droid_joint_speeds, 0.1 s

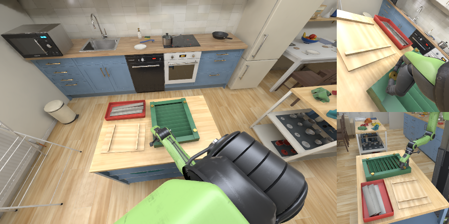R joints -4 3 95 -54 5, 466 -176 53, 0 0 -100, 100 -6 0, 15, tips 19 27 106, 18 69 108, 7 44 71, -10 41 64. Torso joints 920. Base. Head -35 52. Camera 112 -43 818, 51 -35 -79, -57 -82 0

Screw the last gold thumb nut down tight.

[0.00, 0.00, 0.00, 0.00, 0.00, 0.87, -0.050, 0.017, 0.001, 0.049, -0.019, 0.002, 0.000, 0.000, 0.000, 0.000, 0.000, 0.000, 0.000, 0.000, 0.000, 0.00, 0.00, 0.00]
